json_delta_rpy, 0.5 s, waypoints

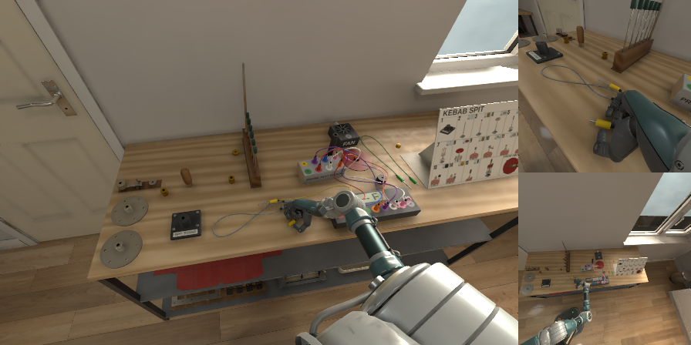R 413 -344 -1, -2 51 -86, 100 4 0, 15, tips 18 26 107, 17 68 108, 7 43 74, -10 40 66, -22 39 60. Base. Camera 119 -45 741, 57 -33 -76, -51 -86 0

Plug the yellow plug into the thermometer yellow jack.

{"arm": {"position": {"x": -1.0, "y": -0.9, "z": -2.1}, "rotation": {"roll": -0.1, "pitch": 0.0, "yaw": 0.5}, "grip": 0.16, "thumb": {"thumb_x": 0.0, "thumb_y": -0.1, "thumb_z": 0.0}, "index": {"index_x": -0.4, "index_y": 0.0, "index_z": 0.0}, "middle": {"middle_x": 0.0, "middle_y": 0.0, "middle_z": -0.6}, "ring": {"ring_x": 0.0, "ring_y": -0.1, "ring_z": -0.3}, "little": {"little_x": 0.1, "little_y": -0.2, "little_z": -0.4}}, "base": {"forward": -0.1, "left": -0.2, "turn_left": 0.0}}
